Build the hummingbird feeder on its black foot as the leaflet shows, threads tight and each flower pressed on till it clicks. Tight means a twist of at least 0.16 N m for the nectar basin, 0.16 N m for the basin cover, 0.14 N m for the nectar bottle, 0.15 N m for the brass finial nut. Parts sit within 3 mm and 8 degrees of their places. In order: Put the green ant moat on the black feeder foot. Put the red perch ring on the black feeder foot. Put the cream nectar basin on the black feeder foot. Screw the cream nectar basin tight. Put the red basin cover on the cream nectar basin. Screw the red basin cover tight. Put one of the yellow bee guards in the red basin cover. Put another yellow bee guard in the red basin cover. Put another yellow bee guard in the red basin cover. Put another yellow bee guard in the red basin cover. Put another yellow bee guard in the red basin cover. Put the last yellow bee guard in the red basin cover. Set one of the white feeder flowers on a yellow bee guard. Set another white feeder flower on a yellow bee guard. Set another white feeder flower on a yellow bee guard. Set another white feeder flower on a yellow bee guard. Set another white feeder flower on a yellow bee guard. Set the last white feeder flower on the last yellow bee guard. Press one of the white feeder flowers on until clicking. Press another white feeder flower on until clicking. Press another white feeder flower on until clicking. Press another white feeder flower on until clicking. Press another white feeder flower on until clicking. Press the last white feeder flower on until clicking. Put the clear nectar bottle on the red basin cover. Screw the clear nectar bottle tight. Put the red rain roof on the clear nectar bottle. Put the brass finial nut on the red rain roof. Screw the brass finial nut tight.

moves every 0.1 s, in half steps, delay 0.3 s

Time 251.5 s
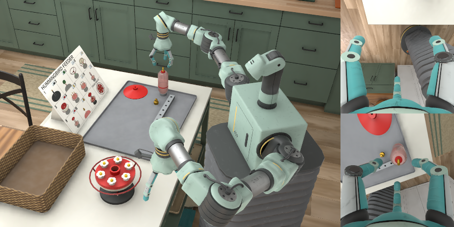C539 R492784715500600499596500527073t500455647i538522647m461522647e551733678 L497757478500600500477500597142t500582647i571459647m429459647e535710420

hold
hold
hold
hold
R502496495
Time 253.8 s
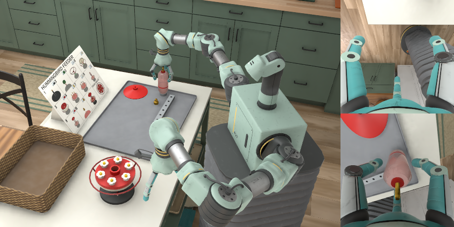C539 R492807715500600500596500528073t500455647i538522647m461522647e551737678 L497757478500600500477500597142t500582647i571459647m429459647e535710420

Rt500512500i490494500m511494500
R501496497t500502499i497498499m503498499
Rt500508498i490494498m510494498
Rt500505500i496497500m504498500
Rt500507499i494496499m507496499
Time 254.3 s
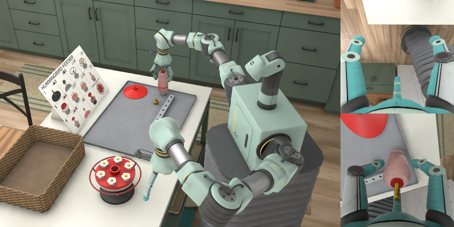C539 R492807716500600500596500528060t500462647i533520647m467519647e551737678 L497757478500600500477500597142t500582647i571459647m429459647e535710420

Rt500511498i487493496m513493496
Rt500515495i480489492m520488492
R504494499
R504482499
R503466497
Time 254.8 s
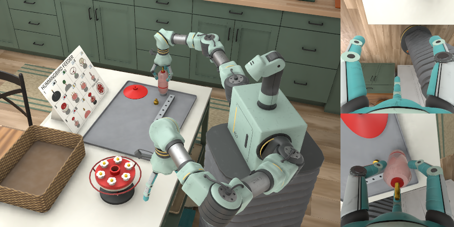C539 R492807716500600500596500528052t500466646i530517646m470517646e551737678 L498757478500600500477500597142t500582647i571459647m429459647e535710420

R501446491
R497432480500494500500m519490492
R488432445500478500500
R479440406500460500500e516498503 Le496500501
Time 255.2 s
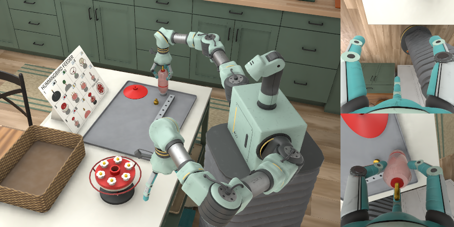C539 R492804716500600500596500528052t500466646i529517646m471517646e551736678 L497757478500600500477500597142t500582647i571459647m429459647e535710420

R469452369500444500500
R462458350500434500500
R462462342500430500500
R463462339499428498500
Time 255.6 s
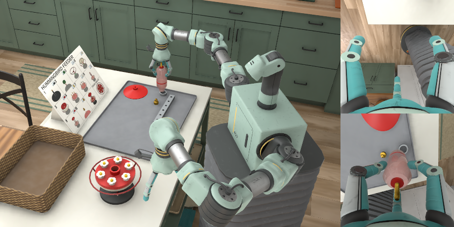C539 R489795706500600500591500541052t500466646i530517646m471517646e554735678 L498757478500600500477500597142t500582647i571459647m429459647e535710420

R463462339499428498500
R463462339497428499500
R463464339498428501500
R463464341498428501500
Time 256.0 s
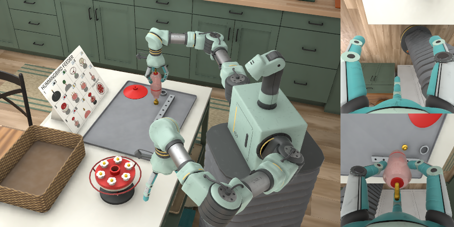C539 R482789681500600501569499573052t500466646i530517646m471517646e554734678 L497758478500600500477500597142t500582647i571459647m429459647e535710420

R463464341498428501500
R462462342498430501500e398500460 Le497500503
R461462340500430500500
R461462340500430500500i480491493m518490493
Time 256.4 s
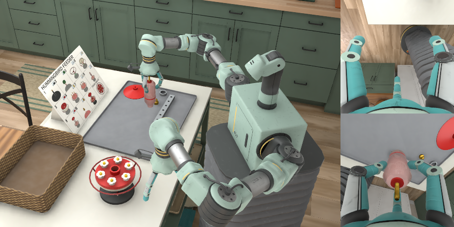C539 R476783655500600501533500594051t500466646i530517646m471517646e544735676 L497757478500600500477500597142t500582647i571459647m429459647e535710420

R463462339500428500500
R463462339499428498500
R463462341500428500500
R463462341498428501500
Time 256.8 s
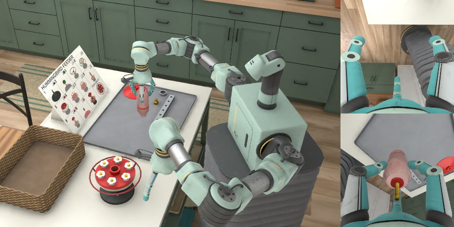C539 R469778628500600500494500600051t500466646i529517646m471517646e528735669 L497757478500600500477500597142t500582647i571459647m429459647e535710420

R463462341498428501500
R463462339498428501500
R461462340500428500500
R461462340500428500500
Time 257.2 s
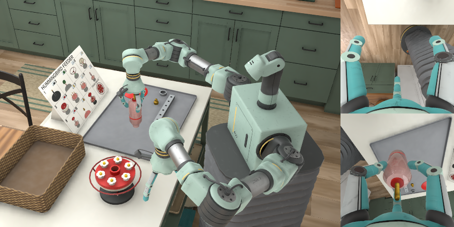C539 R462772602500600500454500589052t500466646i529517646m471517646e509731656 L497758478500600500477500597142t500582647i571459647m429459647e535710420

R461464340500430500500
R463464341498430501500
R463466341499430503500
R465472345499430503500e459470347
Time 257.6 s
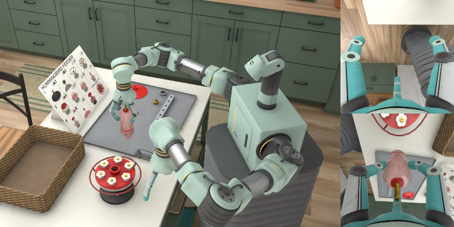C539 R455766576501600500422500563052t500466646i529517646m471517646e494725636 L497757478500600500477500597142t500582647i571459647m429459647e535710420

R470502364499442503500e468494365
R476536392498458501500e476522392
R487558435500476500500e482542432
R493556469e490538465
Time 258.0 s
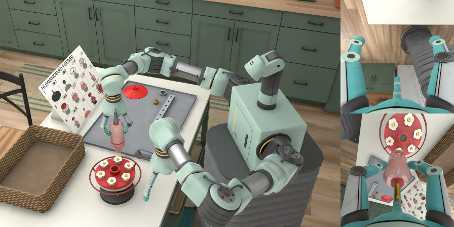C539 R448761550500600500404500527052t500466646i529517646m471517646e485718612 L497758478500600500477500597142t500582647i571459647m429459647e535710420

R499536492e493530486
Rm519491493e498512494
hold
R504498501498500501500
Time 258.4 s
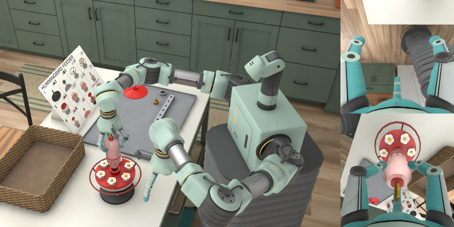C539 R445770539501600501401500513052t500466646i529517646m471517646e481722599 L497758478500600500477500597142t500582647i571459647m429459647e535710420

hold
hold
R503504503
R503510503
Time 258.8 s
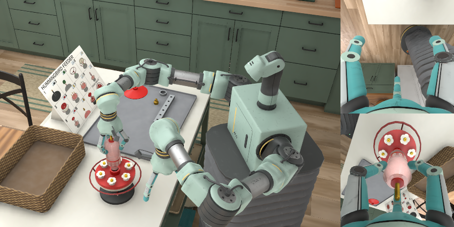C539 R445771539500600500401500513052t500467646i529517646m471517646e481723599 L498758478500600500477500597142t500582647i571459647m429459647e535710420

R503516503
R503516503
R503512501
hold
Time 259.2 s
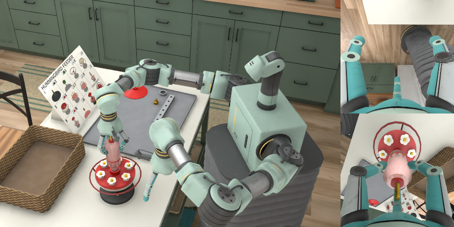C539 R445773539500600500401500513052t500467646i529517646m471517646e481724599 L498757478500600500477500597142t500582647i571459647m429459647e535710420

hold
R502500499500544500500
R502500499500588500500
R502500499500626500500e498530494
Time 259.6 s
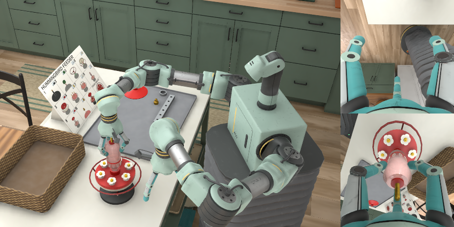C539 R446774539500600500401500513052t500467646i529517646m471517646e481725600 L498757478500600500477500597142t500582647i571459647m429459647e535710420

R502500499500636500500
R502500499500640500500i480492493
R501500502500640500500
R501500502500642500500
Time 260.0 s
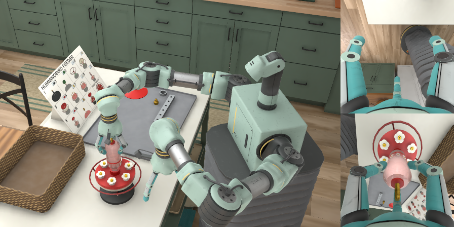C539 R446775539500600500418500557052t500467646i529517646m471517646e481727599 L498758478500600500477500597142t500582647i571459647m429459647e535710420

R501500502500640500500e497510492
R501500502500640500500
R501500502500640500500e500504494
R501502502500640500500e498504494
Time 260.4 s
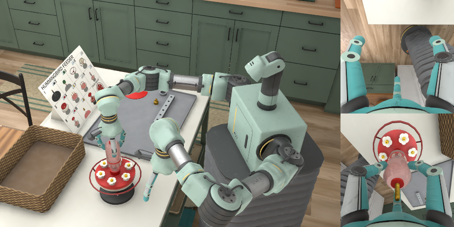C539 R445775539500600499483501598052t500467646i529518646m470517646e480731599 L498757478500600500477500597142t500582647i571459647m429459647e535710420

R503500501500642500500
R503500501502642499500e499498492
R503502501500640500500
R503500501500640500500m521491493e501500496
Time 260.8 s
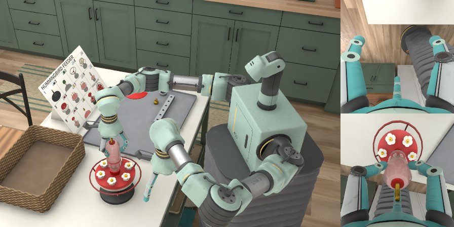C539 R445775539500600499558501582052t500467646i529518646m470517646e480732599 L498758478500600500477500597142t500582647i571459647m429459647e535711420

R503500501500640500500e501502497
R503500501500640500500e501498497
R503500501500640500500
R503500501500640500500e501504496
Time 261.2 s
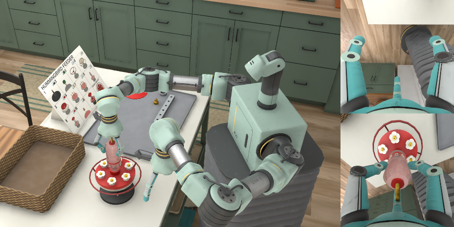C539 R445775539499600500599501516052t500467646i529518646m471518646e480733598 L498758478500600500477500597142t500582647i571459647m429459647e535710420

R503500501499642498500e498500494
R503500501499642498500
R503500501500640500500e498500494 Le496496501
R504502501500640500500
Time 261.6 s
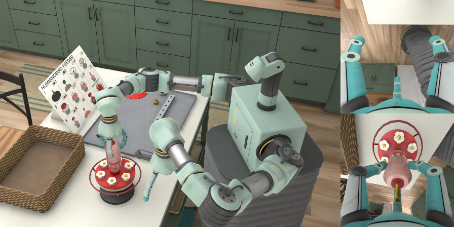C539 R445775539499600500580500440052t500467646i529518646m471518646e480733598 L498757478500600500477500597142t500582647i571459647m429459647e535711420

R504502501500632500500e501502496
R503500501500596500500
R502500499500554500500
hold
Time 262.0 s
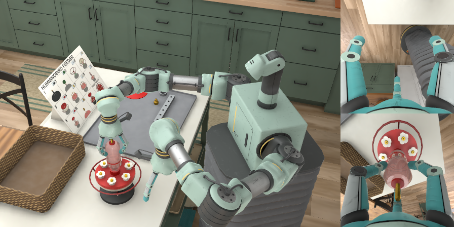C539 R445775539500600500514500401052t500467646i529518646m471518646e480733598 L498758478500600500477500597142t500582647i571459647m429459647e535710420

hold
hold
hold
Rt500507498i489496497m510495497
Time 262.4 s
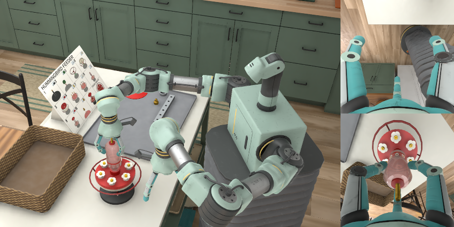C539 R445775539500600500481500402052t500467646i529518646m471518646e480733598 L498757478500600500477500597142t500582647i571459647m429459647e536711420

R502498499t500501500i499500500m501500500
Rt500498500i501501500m499501500
R503496501500496500500t500497500i502501500m498502500
R503496501500488500500t500497500i503502500m497502500
R503496501500472500500t500493500i506504500m493504500
R503496501500438500500t500493500i506503500m494503500
R503496501500402500500i504502500m495502500
R503496501500376500500m498500500
